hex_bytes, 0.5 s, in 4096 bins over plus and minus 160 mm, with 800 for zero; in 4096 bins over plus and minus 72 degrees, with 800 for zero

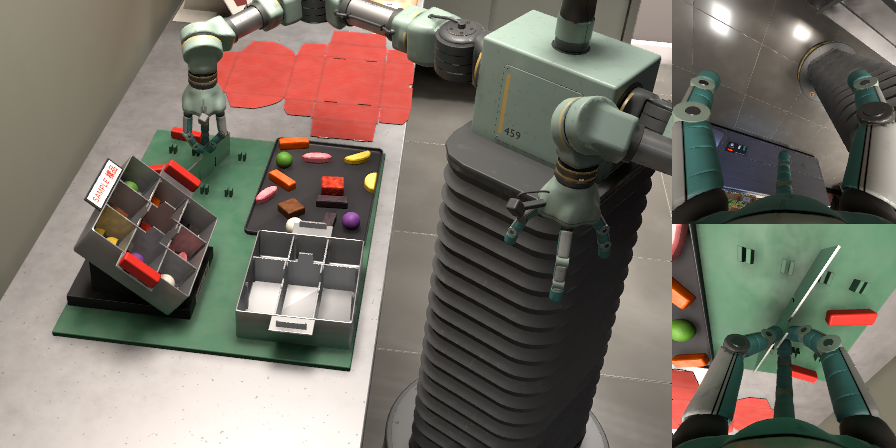R -227 1171 1863, 0 100 0, -91 0 41, 5, tips 0 -11 147, 9 6 148, -9 6 147. L 378 948 1220, 0 100 0, -76 0 65, 142, tips 0 82 147, 71 -41 147, -71 -41 147. Base. Camera 1259, 3 59 81, 100 -4 0

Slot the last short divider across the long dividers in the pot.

800800800800800800DE98009227486CD7436F393C7456F7800800800800800800000800800800800800800800800800800800800
